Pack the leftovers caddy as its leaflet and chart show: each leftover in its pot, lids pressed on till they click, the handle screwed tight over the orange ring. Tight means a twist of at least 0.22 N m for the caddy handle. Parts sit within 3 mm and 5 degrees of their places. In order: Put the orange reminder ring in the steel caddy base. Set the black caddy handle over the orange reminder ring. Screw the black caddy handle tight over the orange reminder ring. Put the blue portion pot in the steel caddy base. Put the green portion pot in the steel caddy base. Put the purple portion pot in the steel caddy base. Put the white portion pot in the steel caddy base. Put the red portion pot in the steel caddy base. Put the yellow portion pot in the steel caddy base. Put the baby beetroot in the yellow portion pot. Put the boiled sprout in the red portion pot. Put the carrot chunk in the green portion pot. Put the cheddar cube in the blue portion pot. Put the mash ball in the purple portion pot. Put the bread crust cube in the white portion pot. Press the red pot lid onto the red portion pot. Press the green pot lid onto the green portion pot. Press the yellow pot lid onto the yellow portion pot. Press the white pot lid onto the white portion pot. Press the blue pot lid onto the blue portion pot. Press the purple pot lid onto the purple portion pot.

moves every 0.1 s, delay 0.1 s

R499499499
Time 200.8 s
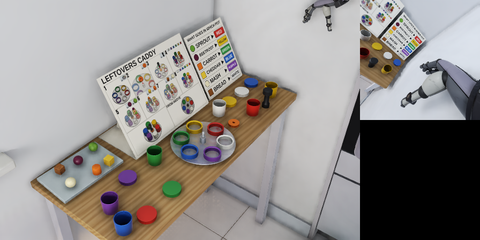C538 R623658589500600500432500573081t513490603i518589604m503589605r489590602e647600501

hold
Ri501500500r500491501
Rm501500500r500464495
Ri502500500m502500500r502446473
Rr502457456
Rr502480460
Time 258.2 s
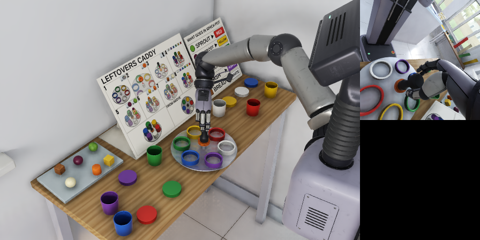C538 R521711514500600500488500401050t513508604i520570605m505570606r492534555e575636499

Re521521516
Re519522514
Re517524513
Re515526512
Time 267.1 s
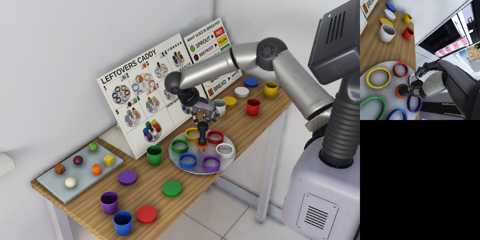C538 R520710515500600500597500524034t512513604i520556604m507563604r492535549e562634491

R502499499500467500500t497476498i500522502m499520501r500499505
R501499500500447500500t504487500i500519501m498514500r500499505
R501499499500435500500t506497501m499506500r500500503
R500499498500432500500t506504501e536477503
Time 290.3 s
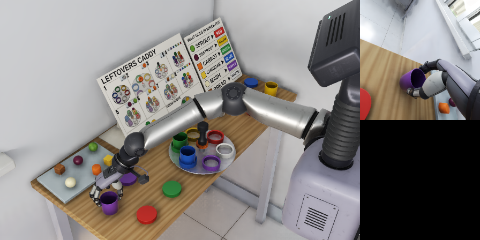C538 R449729448500600500405500470044t513512605i520568605m505568605r492534553e537658473

R521475503500497500500r500500498e515477519
R537472505500494500500m501482495r500500498e527469530
R552475507500491500500
R561483508500489500500t503534489r500500498
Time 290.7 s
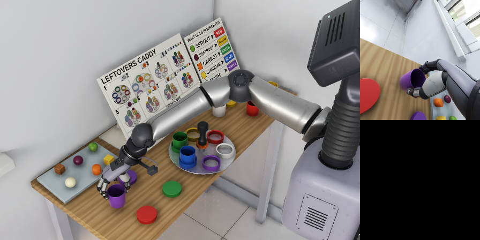C538 R459720449499600500407500464043t513512605i521567605m505567605r492534551e545648482

R565491508500487499500
R566495509500486499500
R565498511500486499500r500501498
R564499515500486499500e554506536
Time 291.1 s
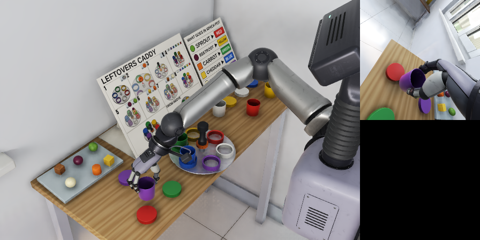C538 R478718452499600500412500452043t513512604i521567605m505567605r492534549e557642491

R563500520500485499500
R561499525500485499500
R557500532500485499500r500501499
R553500538500485499500
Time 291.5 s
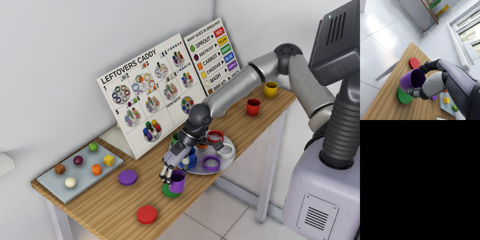C538 R500718460500600500422500438043t513512604i521567605m505567605r492535547e576645503

R546500545500485499500
R541500550500486499500
R536500554500488499500
R533502553500489499500
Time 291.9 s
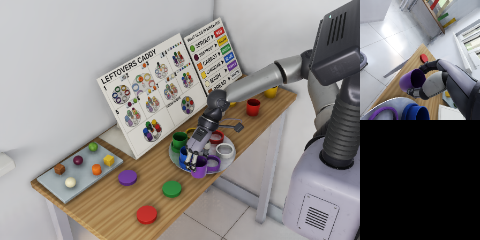C538 R517718478500600500434500424043t513511604i520567605m505567605r492536547e601654509

R528504546500492499500
R521506535500494499500
R512507521
R505506510
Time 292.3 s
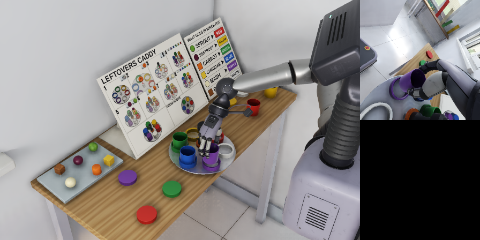C538 R525720492500600500441500419043t513511604i520567605m505567605r492536547e608658509

R501504502
hold
hold
hold
hold
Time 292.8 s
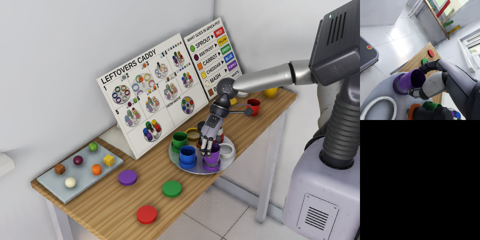C538 R526721493501600500441500419043t513511604i520567605m505567605r492536547e608658509

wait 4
R499503498e501504500
R498506498
R498510498
R499511499
R500511499
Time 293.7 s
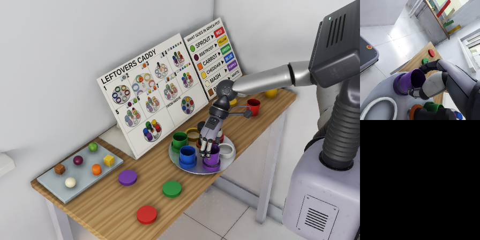C538 R525723492501600500441500419043t513511604i520567605m505567605r492536547e607659509

R500510499
R500509499
R500507499
hold
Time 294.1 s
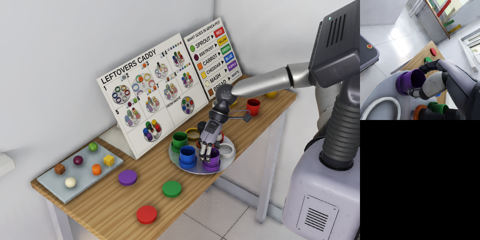C538 R525727492501600500441500419043t513511604i520567605m505567605r492536547e606660509

hold
Rt502527494i498486498m500487497
R499499499t501509499i499495499m500495499
Rt500499500i500501500m500501500
R500497499t500498500i500502500m500502500
R500490500t500498500i500503500m500503500
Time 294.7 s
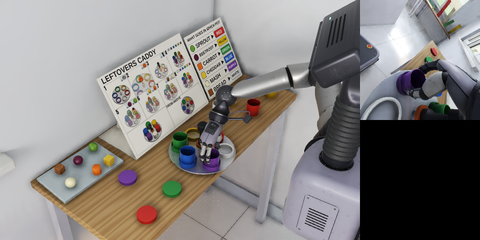C538 R525727492501600500441500419047t513509604i520568605m506568605r492536547e606660509

R500479500t500497500i500504500m500504500
R500462499t500489499i500511500m500511500r500499504
R500448498t500487500i500513500m500513500r500498505
R500439498t500491500i500509500m500509500r500498507
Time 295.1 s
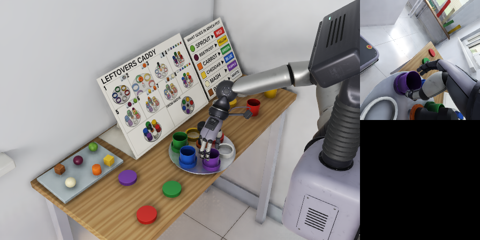C538 R525719493500600500441500419062t513502604i520576605m506576605r492535549e609657509

R500436499500500500500t500497500
R500435499r500500503
R500436499r500500502e500486498
R500444499e497489499
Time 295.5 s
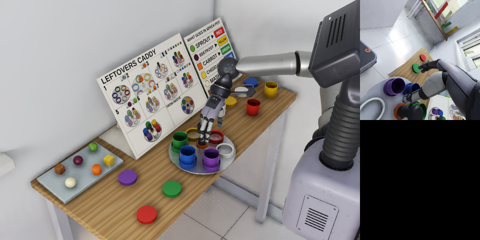C538 R525697493500600500441500419074t513496604i520583605m506582605r492534554e610652507

R499456499
R499474499
hold
R500496499
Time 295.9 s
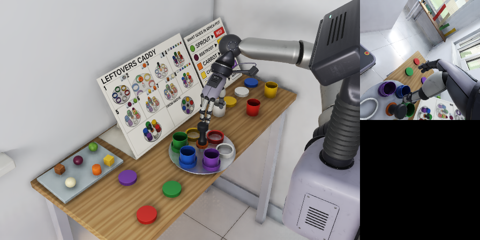C538 R525683492500600500441500419074t513496604i520583605m506582605r492534555e609650507

hold
hold
hold
R499501500500502499500
R499504504500506497500
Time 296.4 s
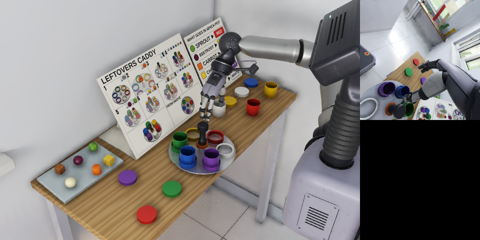C538 R525682493501600500441500420074t513496604i520583605m506582605r492534555e609649507

R497508510501512494500
R496513516501520491500
R495518523502528489500
R495522529502535487500
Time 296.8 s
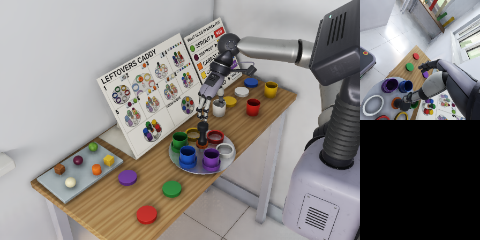C538 R525686497508600500429506430074t513496604i520583605m506582605r492534555e609649507

R496525536503541486500e498495499
R498526542504546486500e497492498
R500527549505551488500e498491498
R502527554507554490500
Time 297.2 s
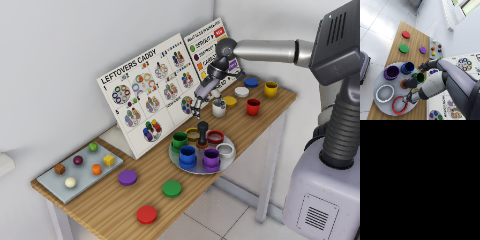C538 R524696512525597494405524481074t513496604i520583605m506582605r492534555e607647507

R506525558508555493500
R509523561509555496500
R512518562511553500500e499491497
R515514562512551503500e499491497
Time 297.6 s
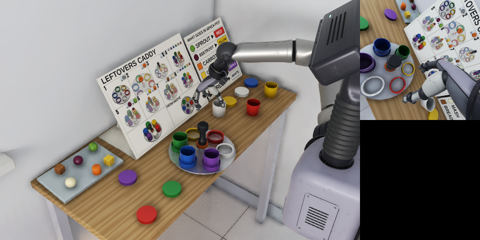C538 R527704533524596485416529546074t513496604i520583605m506582605r492534555e606645506

R518509560513546506500e500491497
R519505556513541507500e500494498
R519501550512535508500e500494498
R518498543511530508500e500494498
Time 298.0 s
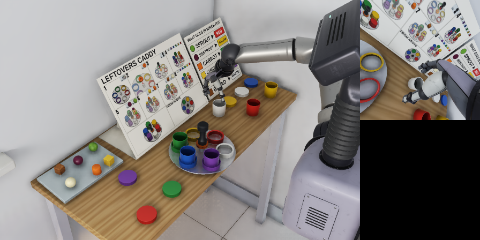C538 R532707553510599490449514585074t513496604i520582605m506582605r492534555e606642505

R516496535510524508500e500494498
R512496526508517506500
R508497517506511504500
R505498509504506502500
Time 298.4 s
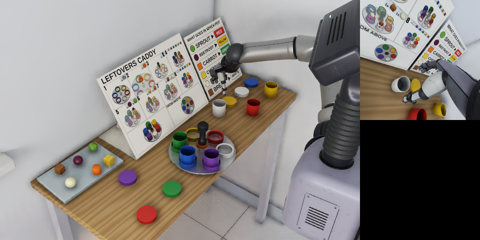C538 R537706564501600498470502595074t513496604i520582605m506582605r492534555e606640505

hold
hold
R500499498500500500500
hold
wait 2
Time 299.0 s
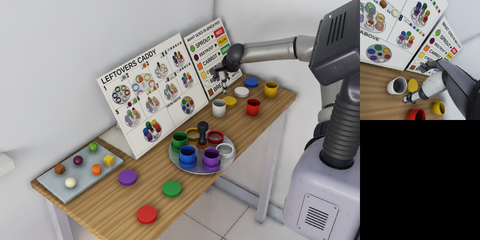C538 R537706565500600500472500596074t513496604i520582605m506582605r492534555e606640505

R500513499t500506500i499495500m500495500
R500528500
R501540500t500505500i500495500m500495500
R500541500i500499500m500499500
R500538499t500510500i500495500m500495499r500500499
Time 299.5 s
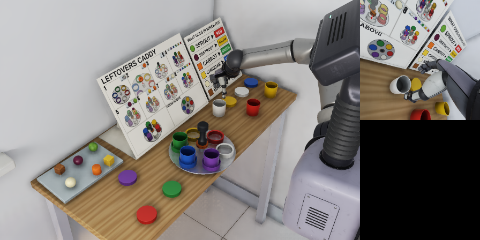C538 R538714565500600500472500596063t513502604i520578605m506577605r492534555e604642506

R500533499t500502500i500498500m500498500r500501500
R500525499t500512500i500494500m500494500r500500499
R500518499t500497500i500501500m500501500r500500501
Ri500501500m500501500
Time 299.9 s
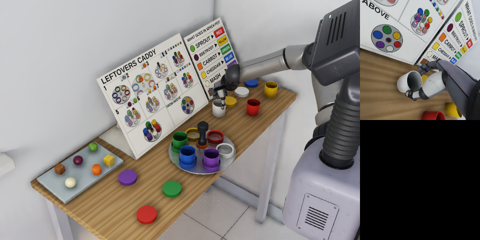C538 R538727565500600500472500596051t513510605i520573605m506573605r492534555e599646507

R500503499
hold
hold
R500500499t500504500i500496500m500496500
Rt500512500i500488500m500488500
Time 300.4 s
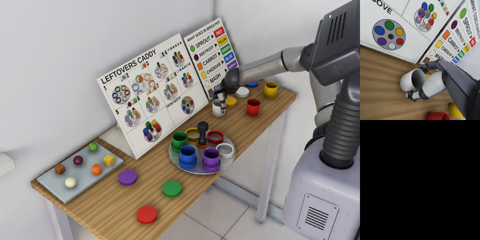C538 R538729565500600500472500596058t513504605i520575605m506574605r492534556e599646507

Rt500503500i500496500m500494500
Rt500509499i500496499m500496499r500500499
Rt501522496i499492499m499492498r500500497
R500498498t503534491i499485498m499486496
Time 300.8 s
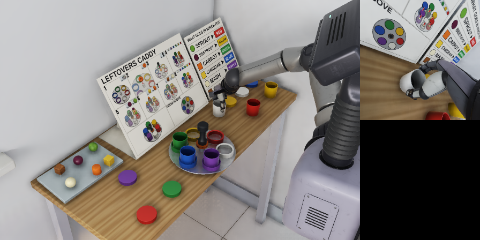C538 R538729565500600500472500596046t513510604i520568605m506569605r492534555e599646507

R500492497i499484498m499484496
R500485493500501500500t503534490i498481497m500481495r500500498e510497499
R500477480500504500500r500500498
R500472465500507500500r500500498
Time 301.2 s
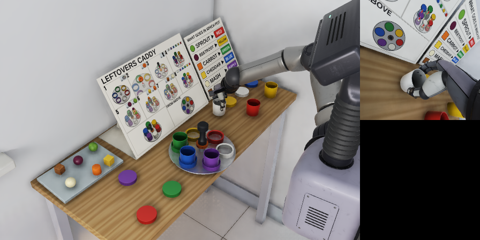C538 R538727565500600500473500596043t513512604i520568605m505568605r492534553e600646507

R501475450500510500500r500500498
R501482442500513500500
R500490437500515500500t503535489r500500498
R500495436500515500500e496487495
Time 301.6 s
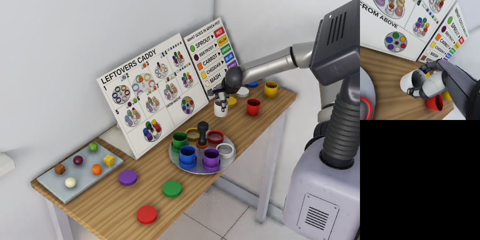C538 R538719548500600500485500599043t513512605i520567605m505567605r492534550e606639504

R500498435500515499500e490488496
R501500436500515499500r500501498
R501502436499514499500
R500503439499512500500
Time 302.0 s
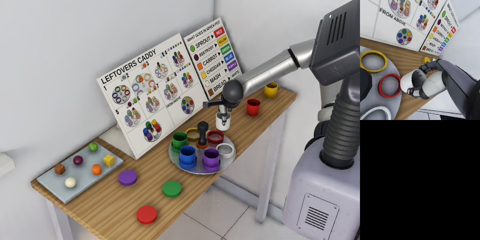C538 R538718526500600501503499600043t513512605i520567605m505568605r492534548e601635503

R500504448499509500500
R500505461r500501500
R500506477500503499500
R500506489
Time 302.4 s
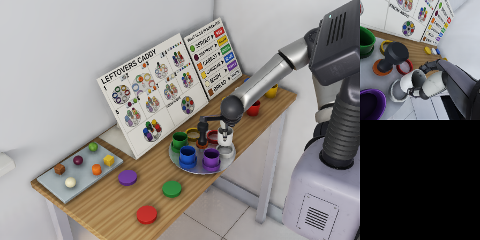C538 R538720509500600500513500599043t513512605i520567605m505568605r492535547e594632501

R500504496
hold
hold
hold
